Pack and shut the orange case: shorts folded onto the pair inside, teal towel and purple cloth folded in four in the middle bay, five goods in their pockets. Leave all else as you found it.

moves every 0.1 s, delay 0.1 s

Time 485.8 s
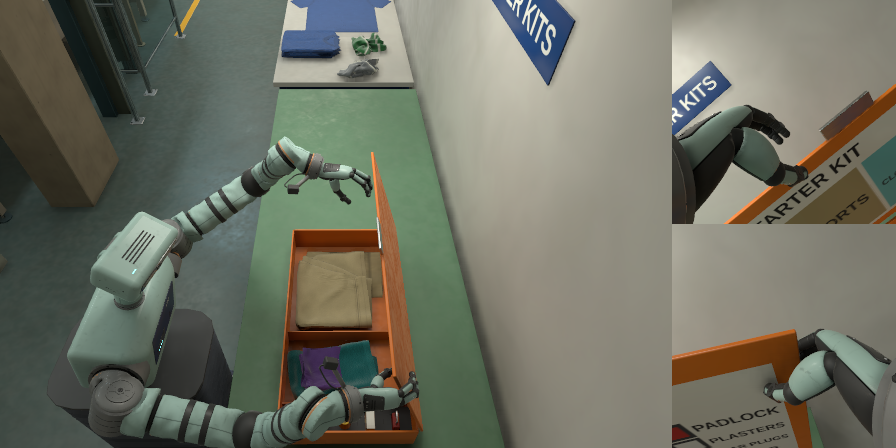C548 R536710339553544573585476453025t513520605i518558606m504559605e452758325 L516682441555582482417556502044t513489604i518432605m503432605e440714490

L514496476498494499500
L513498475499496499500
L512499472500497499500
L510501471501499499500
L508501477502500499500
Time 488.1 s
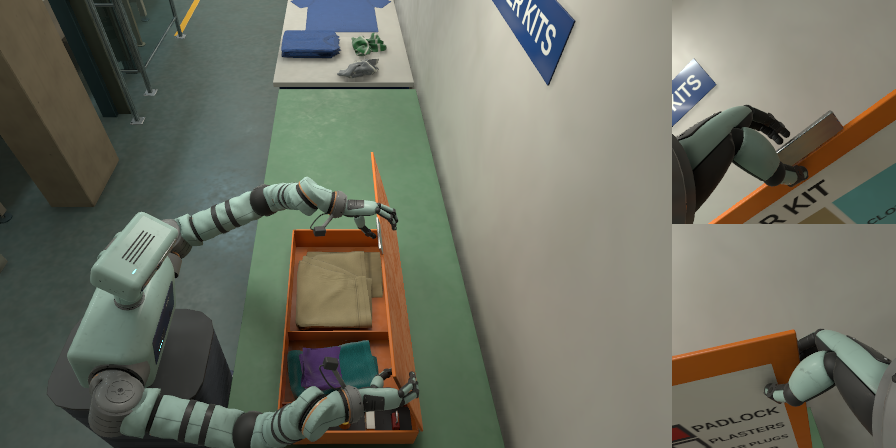C548 R535710339553544573585476453026t513520604i518558606m504559605e452758325 L530692422558580487419558495044t513489604i518432605m503432605e449716472

Rt500503500 L498497500t500488500i500511500m500512500
L498496500t500487500i500512500m500512500
L498496500t500494500i500506500m500506500
Rt500502500 L498496500t500498499i499501499m500499499
L498496500t500496498i499500499m500498499
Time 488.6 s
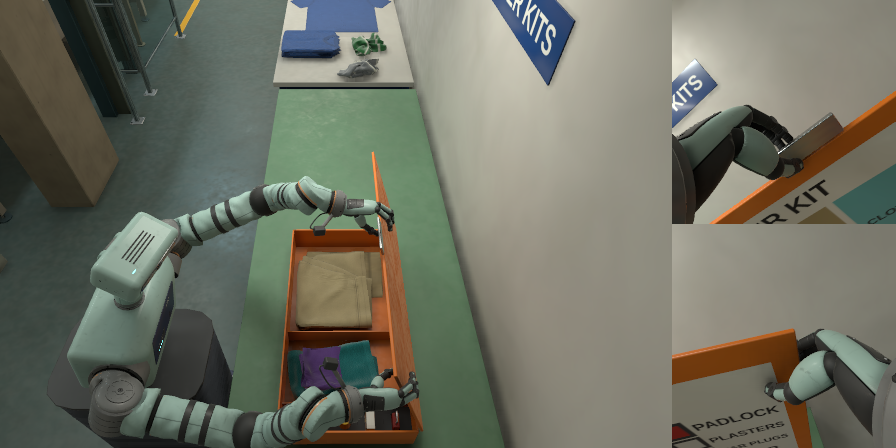C548 R536710339553544573585476453024t513522604i518558606m504559605e452758325 L530691422558580487419558494022t513479605i518444605m503444606e449715472

L498496500t501492498i499504499m500502499
Rt500500501 L498496500t501490498i500506499m500505499
Rt500499500 Lt501491498i500506499
Rt500498500 L498498501t501492498i500504499
Lt500493498i500504499m500503499
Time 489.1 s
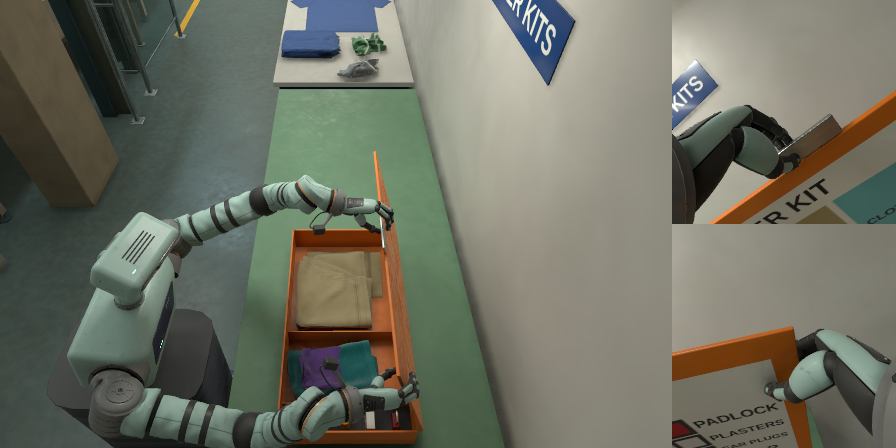C548 R536710339553544573585476453024t513521605i518558606m504559605e452758325 L530690422558580487419558494011t513471603i517449604m503446604e449715471

Lt500493498i500504499
Lt500493498i500504499m500503499
Lt501493498i500504499m500503500
Lt501493498i500504499
Lt501493498i500505499m500502500
R498499499t500498500i499502500m500502500 Lt500492498m500502500
R499499492t500492500i499508500m500508500 Lt500493498
R500498485t500491500i500510500m500509500 Lt500496499i500503499
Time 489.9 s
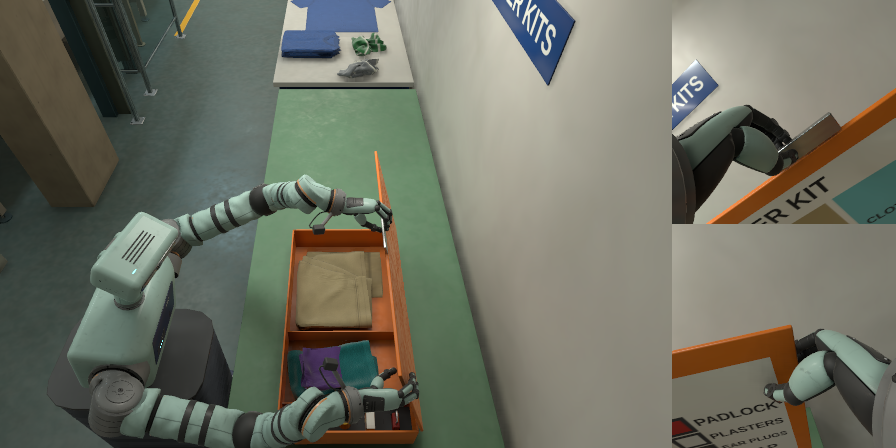C548 R535710339553544573585476453026t513520605i518559606m504559605e452758325 L530690422558580487419558494003t514467602i518452604m503450604e449715472

R500498480 Lt500499500i500502500m500501500
R499498477 Lt499501500i500501500m500500501
R497498476 Lt499502501i500500501m500499501
R496498474 Lt499502501i500499501
R495499473500501500500
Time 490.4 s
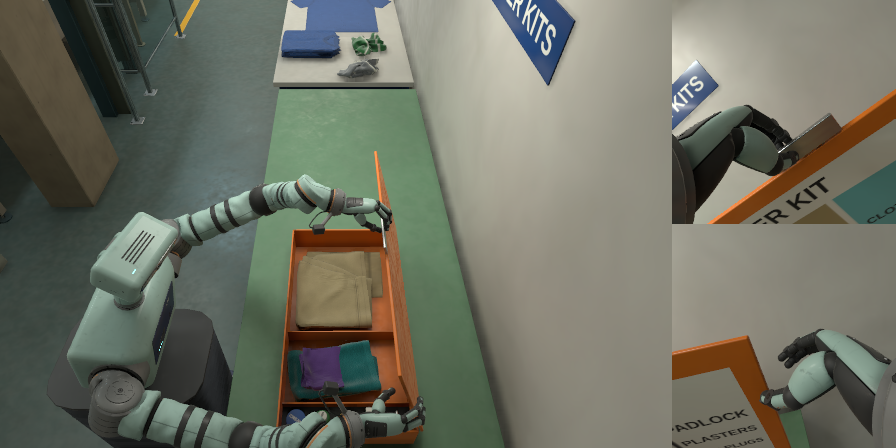C548 R536709326552544573585476454044t512511605i518568606m504568605e452757319 L530690422558580487419558494006t513469603i518451605m503450605e449715472

R494499474 Lm500501500
R491499474499503500500 Lt500505501i500497500m500497500
R489500476499504500500 Lt500505501
R492499486 Lt500505500
R497499496500501500500 Lt500503500
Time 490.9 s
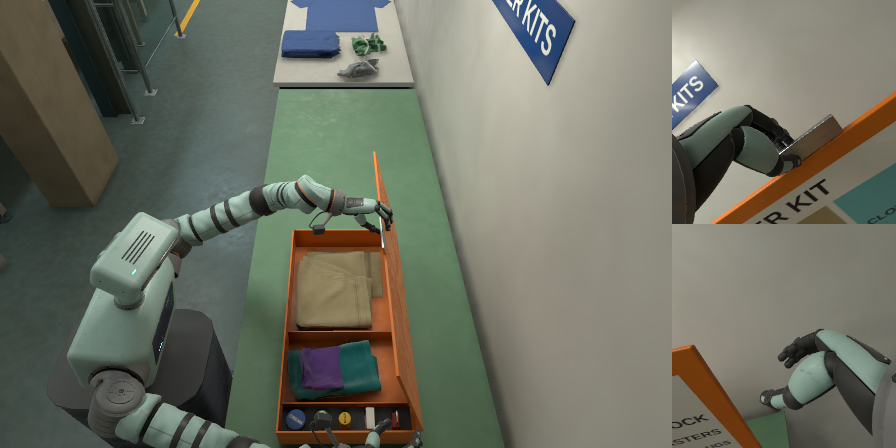C548 R532710312556544570583475450044t512511605i518568606m504568605e450757312 L530690422558580487419558494014t513474605i518448605m503448605e449715472

hold
hold
L491501501500500499500t500499500
L483503501500501499500
L480505501500501499500t500498500
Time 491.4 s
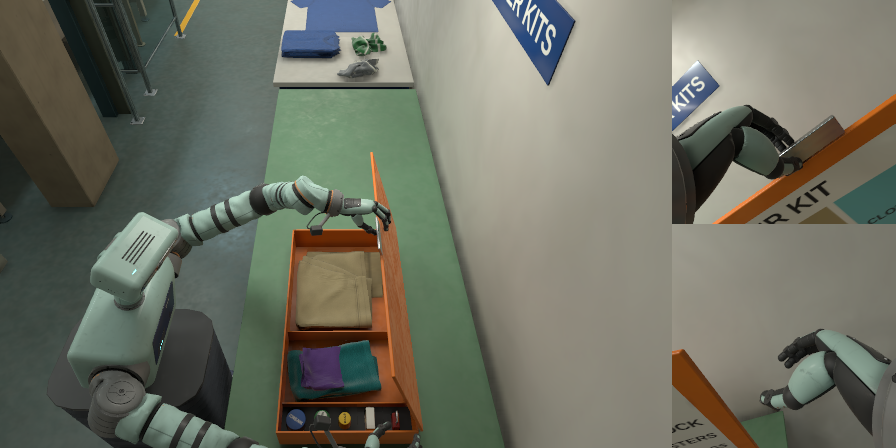C548 R532710311556544570583475450044t512511605i518568606m504568605e449757311 L527690422559580488419559494017t512477605i518448605m503447605e448715473

L478506501499501498500t500497500
L477507501499501498500
L476508501500501498500t500496499
L475509501500502498500
L474510501t500496499
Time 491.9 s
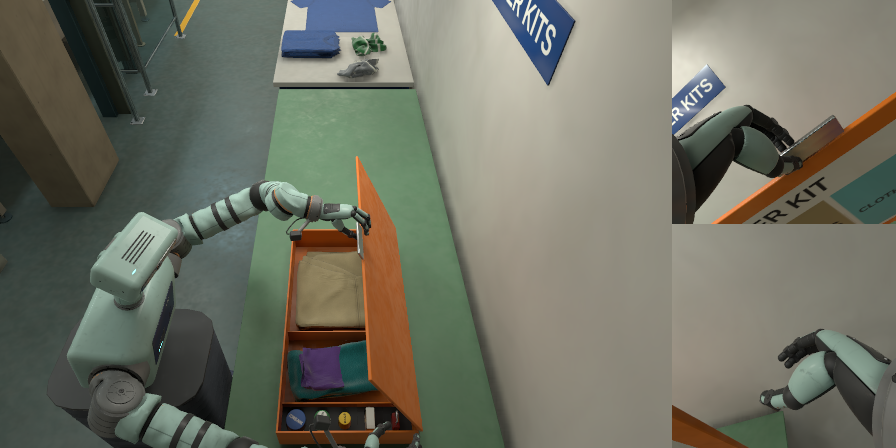C548 R532710312556544570583475450044t512511605i518568606m504568605e449757311 L516695422562577486422562496016t513476605i518448605m503447605e447720481

L474512501500501499500t500496499
R498498500 L474513501500501498500
L474513501500502498500t500496499
L474514501500502498500
L475515501500501498500t500496499
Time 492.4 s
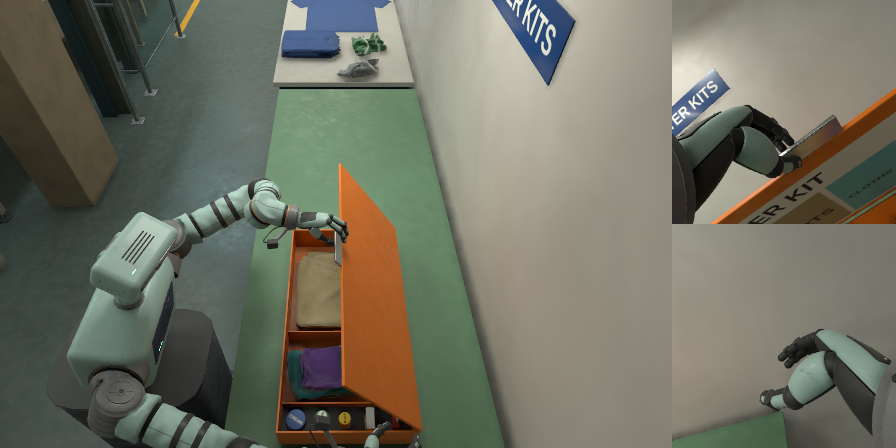C548 R532710311556544570583475450044t512511605i518568606m504568605e449757311 L502703422564575484424565498015t513475604i518448605m503447605e443724490

L477515500500501498500
L478515500500502498500t500495499
L479515501
L481514501500501499500
L483514500500501498500
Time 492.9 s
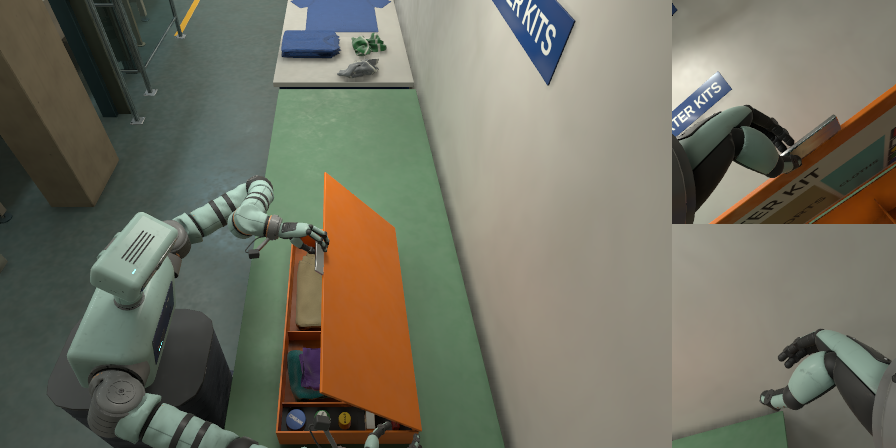C548 R532710311556544570583475450044t512511605i518568606m504568605e449757311 L491711422567572482426568499014t513474604i518448605m503447605e439729496

L485513500
L487511501500501499500
L492506500
L496500500
hold
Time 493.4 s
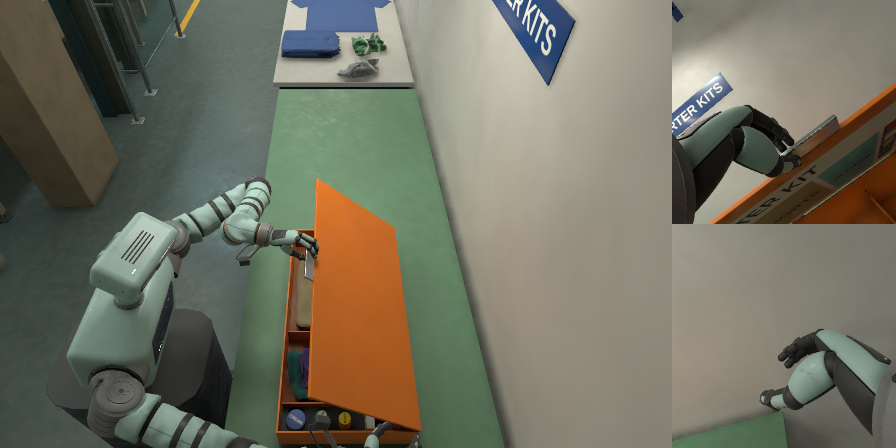C548 R532710311556544570583475450044t512511605i518568606m504568605e449757311 L485718422568570481428570500014t513474604i518448605m503447605e437732499

hold
L499498500
L500498500
L501498500 B498500500
L502498500 B496500500
L503498500 B495500500
L504498500 B494500500
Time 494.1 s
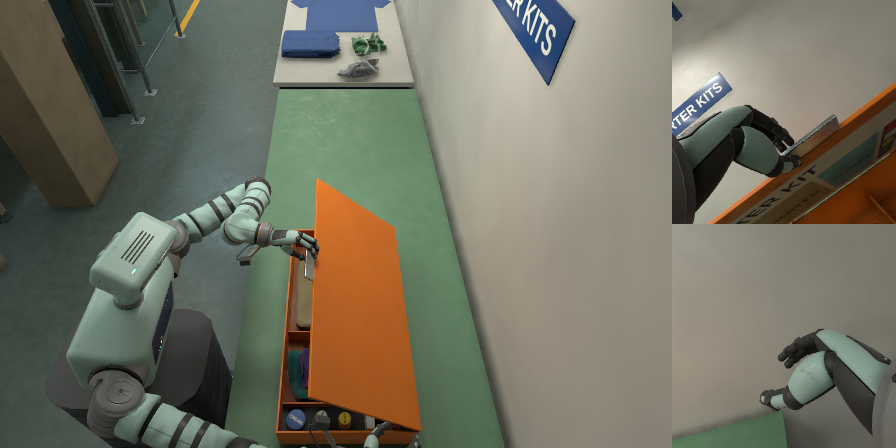C548 R532710312556544570583475450044t512511605i518568606m504568605e449757311 L485718422568571481428570500014t513474604i518448605m503447605e437732499

L506498500 B493500500
L507498500 B492500500
L508498501 B491500501
L509499501e500501500 B489500501
L510499500e501501499 B488500500
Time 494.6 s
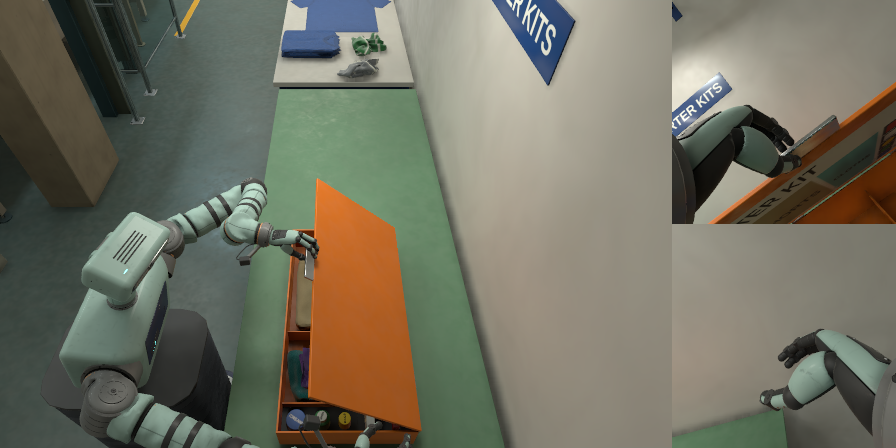C548 R527710312556544570583475450044t512511605i518568606m504568605e445757311 L485718422568571481428570500014t513474604i518448605m503447605e433733499

L511498500e503504496 B488500500
L512498500 B487500500
L513498500 B486500500
L513498501t499496499 B485500501
L514498501 B485500501
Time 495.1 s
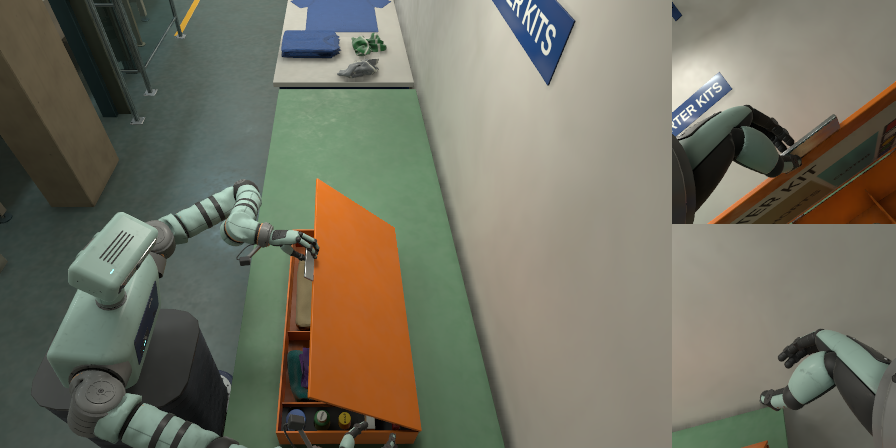C548 R520710312556544570583475450044t512511605i518568606m504568605e438757311 L485718422568571481428569500014t513474604i518448605m503447605e427734497

L514498500 B484500500
L515498500 B484500500
L514498501 B484500500
L515498501 B484500501
L515498501 B483500501
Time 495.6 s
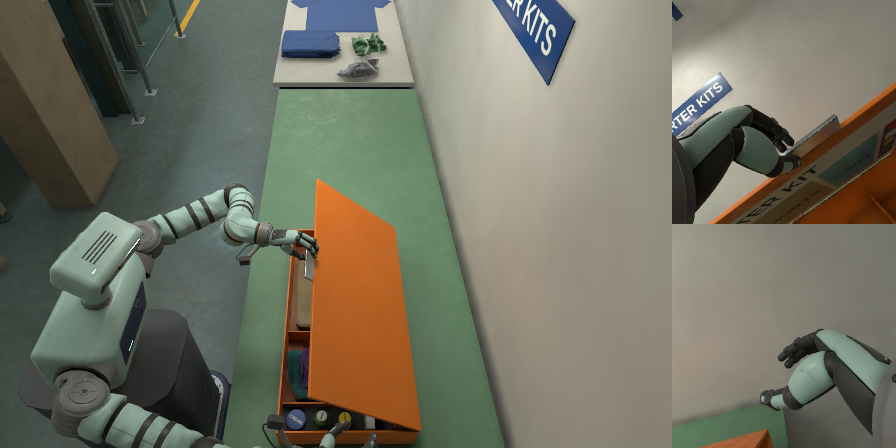C548 R511710312556544570583475450044t512511605i518568606m504568605e429757311 L485718422568571482428569500014t513474604i518448605m503447605e420736495

L514498501 B483500500
L514498500 B484500500
L514498500 B485500501
L514498501 B485500501
L513498501 B485500500
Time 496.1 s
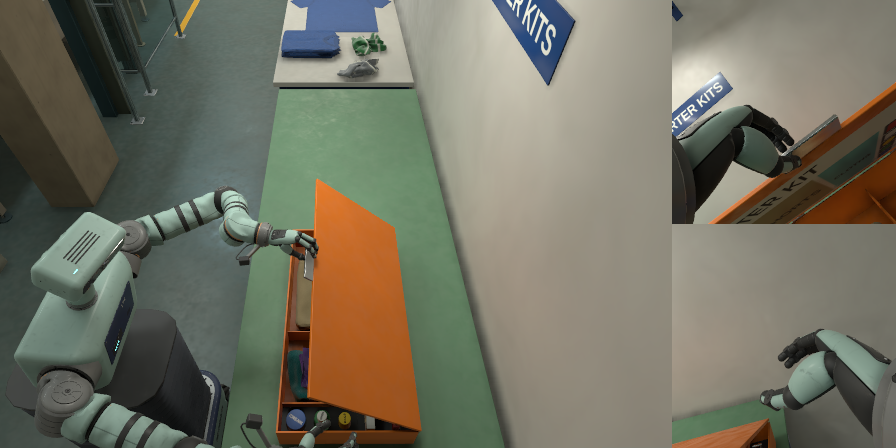C548 R503710312556544570583475450044t512511605i518568606m504568605e420757311 L485718422568571482428570500014t512474605i518448605m503447605e412737492

L512498501 B485500500
L512498501t500495499 B486500500
L511498500 B488500500
L510498500 B489500500
L510498501 B489500501
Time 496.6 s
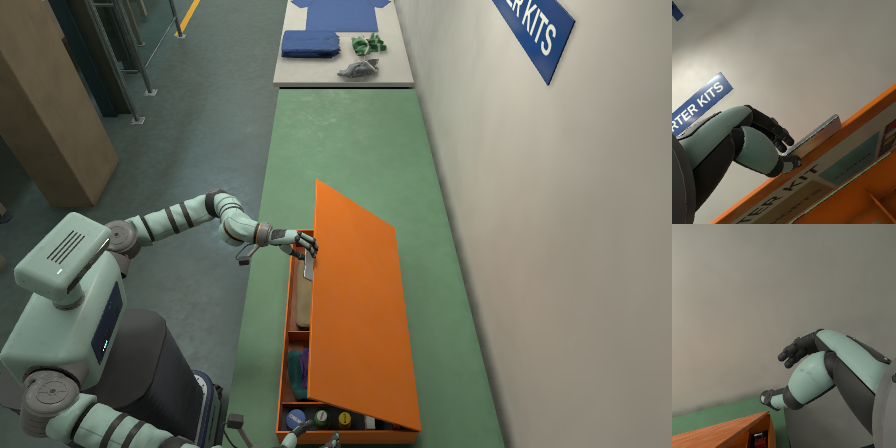C548 R495710312556544570583475450044t512511605i518568606m504568605e412757311 L484718422568571482428570500015t512474605i518448605m503447605e406737489

L508498501 B490500501
L506498501 B491500500
L506498500 B493500500
L505498500 B494500500
L504498501 B495500500
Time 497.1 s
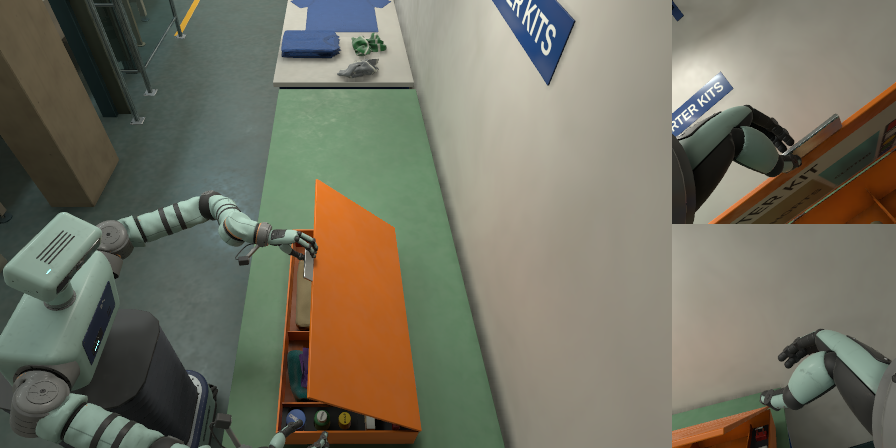C548 R490710312555544570583475450044t512511605i518568606m504568605e407757311 L484718422569571482428570500014t513474605i518448605m503447605e402737487

L502498501 B496500500
hold
hold
hold
hold
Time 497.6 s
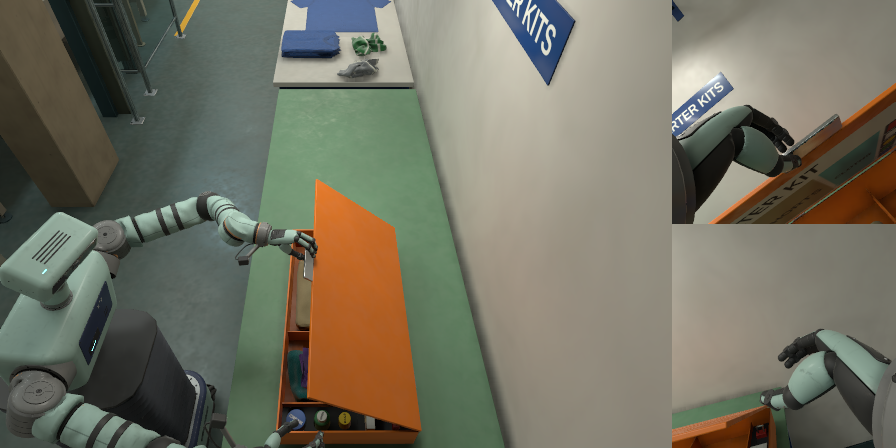C548 R488710312555544570583475450044t512511605i518568606m504568605e405757311 L484718422569570482428570500014t513474605i518448605m503447605e401737487

hold
L494503500t500498499i500498500m500498500
L490508499500501499500t500499499i500497500m500497500
L489510499501501498500t500500499
L489511499501501498500
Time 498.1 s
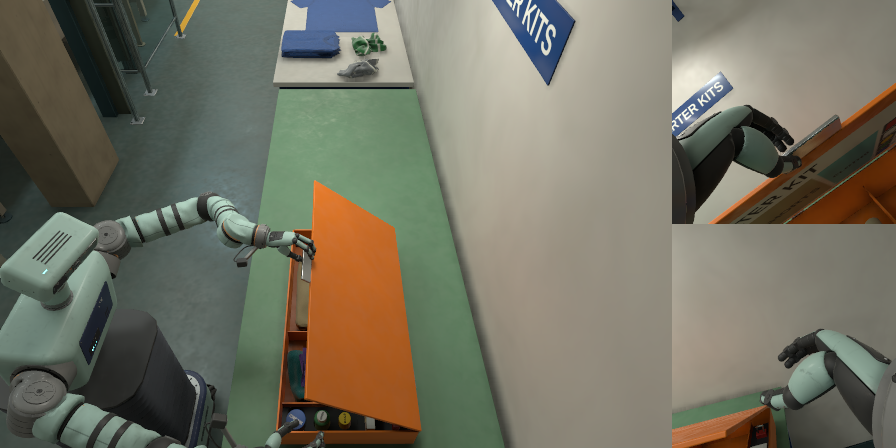C548 R488710312555544571583475450044t512511605i518568606m504568605e405757311 L482720422569570482429570500017t512475605i518446605m503446605e400739488

L488513499t501498499
L488514499500502499500
L488515499500502498500
L487516500501501498500t502495499
L487517500501501498500
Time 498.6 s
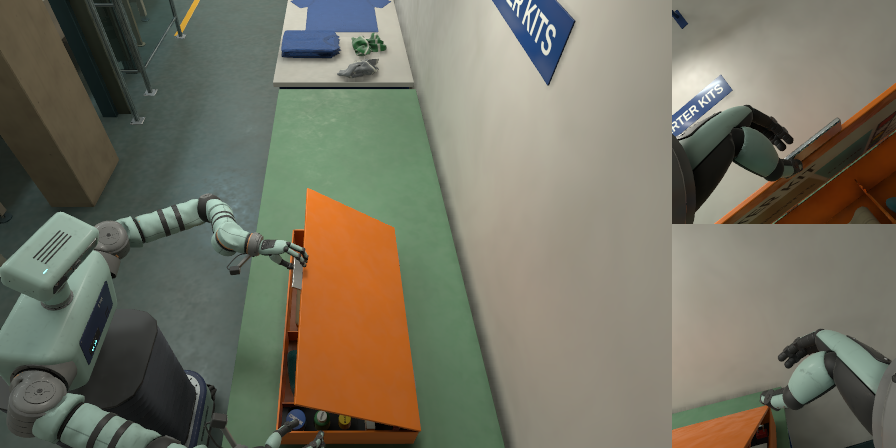C548 R488710313555544571583475450044t512511605i518568606m504568605e406757311 L476729422571568480431573503022t511479604i518445605m503444605e397745492

L487518499501501498500
L487519499500501498500t502494499e493512507
L488519500500501498500e493512507
L488519500501502498500t503493499
L489520499
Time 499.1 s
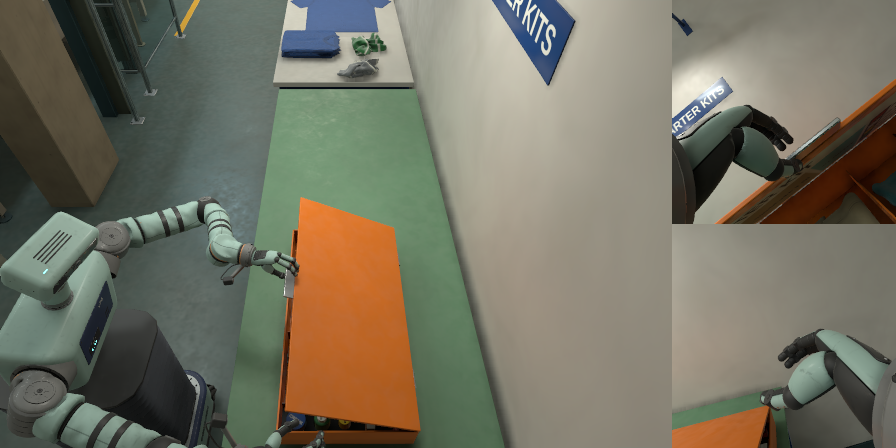C548 R488710313555544571583475450044t512511605i518568606m504568605e406757311 L471739422573565480434575505022t512479604i518445605m503444605e393753496

L490520500501501498500t503493499
L490520500501501498500
L491520499501501498500
L492520499501501498500
L492520500501501498500e492511503
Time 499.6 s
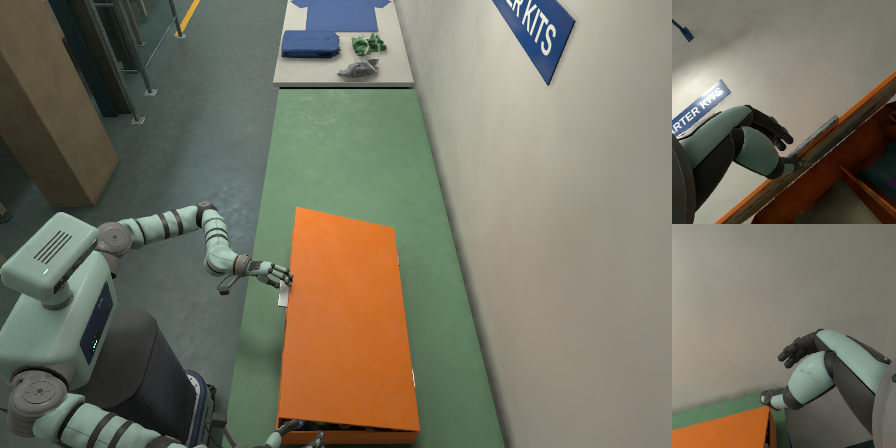C548 R488710313555544570583475450044t512511605i518568606m504568605e406757311 L465752422575563479437577508020t513476604i518445605m503444605e389762499

L493519500501501498500
L494518500t501495499
L495517499501501499500
L496516499501501498500
L496515500t500496499
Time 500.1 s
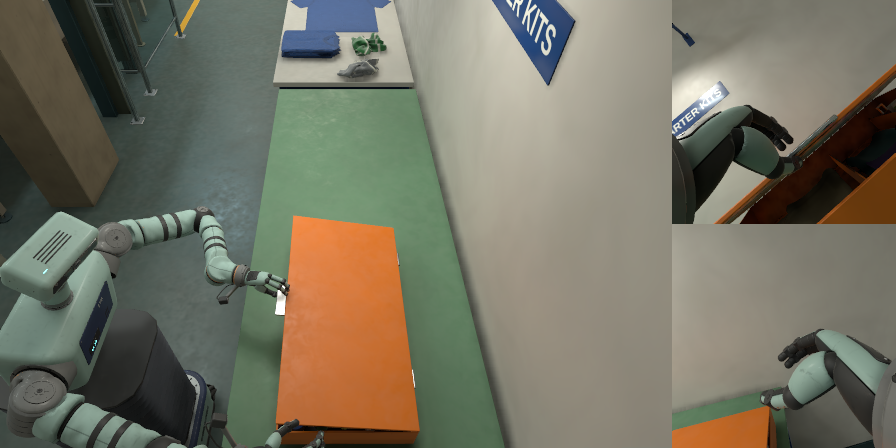C548 R488710313555544570583475450044t512511605i518568606m504568605e405757311 L462764421577561479440579511019t514476604i518445605m503444605e384769500

L497513500501500499500
L497511500501500499500e497504500
L498506500
Lt500496500
hold
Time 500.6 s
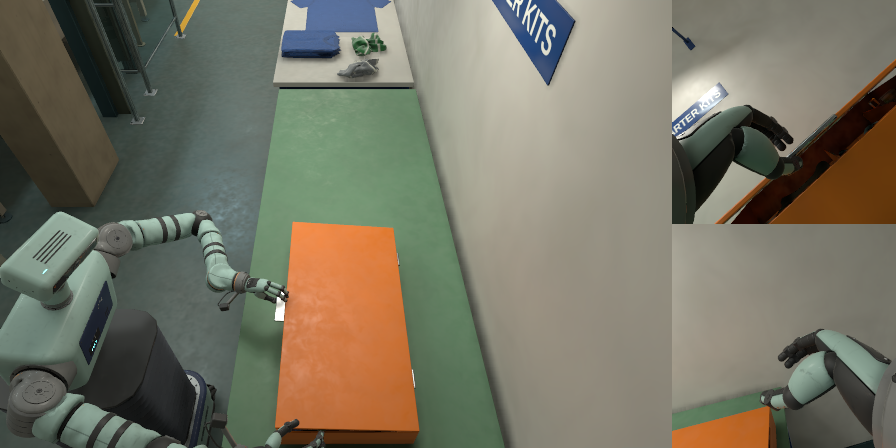C548 R488710312555544570583475450044t512511605i518568606m504568605e405757311 L461771421578559479442580512020t513476604i518445605m503444605e381773500

Lt500496500
hold
L499499500500500499500
L499501500t500495499
L499502500
L499502500501501500500
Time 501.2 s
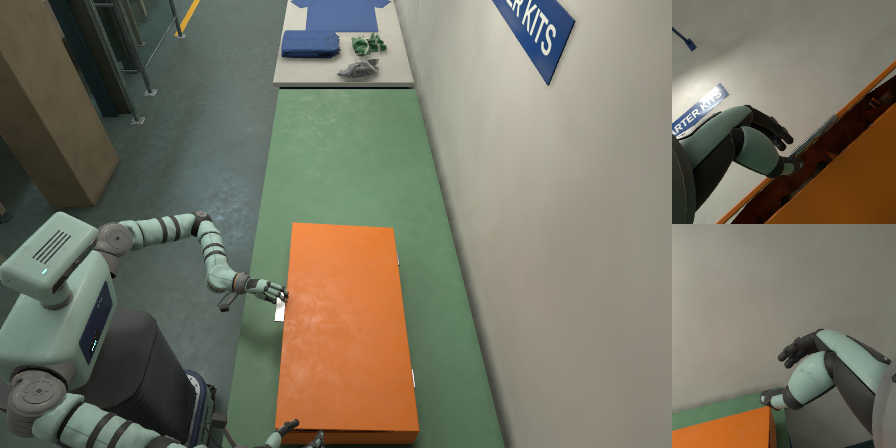C548 R488710312555544570583475450044t512511605i518568606m504568605e405757311 L461772421578559479442581512021t513477605i518445605m503444605e381773500

L499503500t499495498
L499503500500500499500
L499503500500500499500
L499503500
L498504500
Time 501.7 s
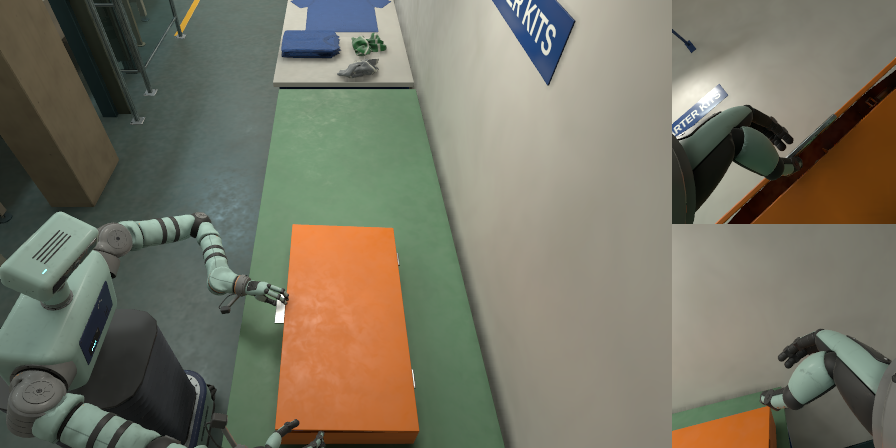C548 R488710312555544570583475450044t512511605i518568606m504568605e405757311 L461775421579558479443581513020t513477604i518445605m503444605e380775500

L498504500501501499500
L499503501t500496499
L499503501
L499503500
L499503500t499497500
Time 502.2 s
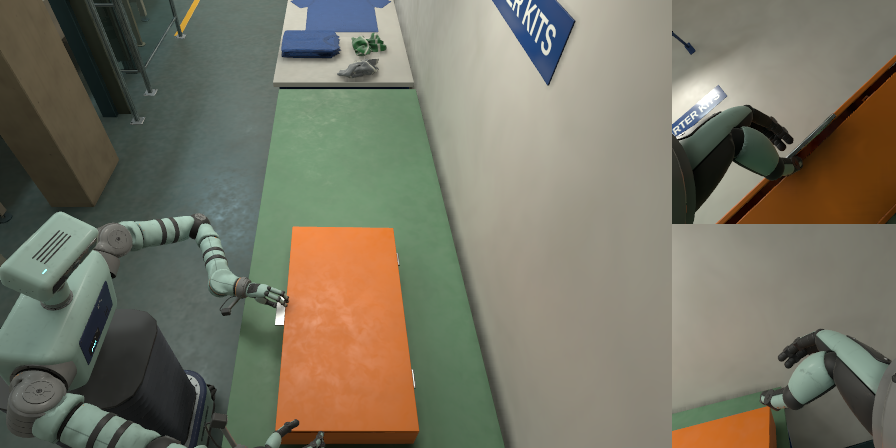C548 R488710312555544570583475450044t512511605i518568606m504568605e405757311 L461778421579558479444582514020t513477604i518445605m503444605e379777500

L499503501500500499500
L499502501
L499502500
L499501500501500500500
L499500500
